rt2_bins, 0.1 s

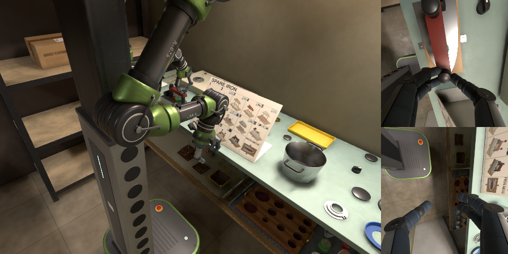R 161 -217 164, 31 1 -95, 95 4 31, 49, tips 0 -34 146, 12 32 147, -12 32 147. L 470 279 146, -1 0 -100, 97 -25 -1, 15, tips 0 18 145, 12 -14 147, -12 -13 146. Base. Camera -364 -641 775, 57 58 -59, 73 -68 4

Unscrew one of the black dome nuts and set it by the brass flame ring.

0 128 128 128 128 128 128 155 128 128 128 128 128 128 128 128 128 128 128 128 128 128 128 251 128 133 129 128 124 129 128 124 129 128 128 128
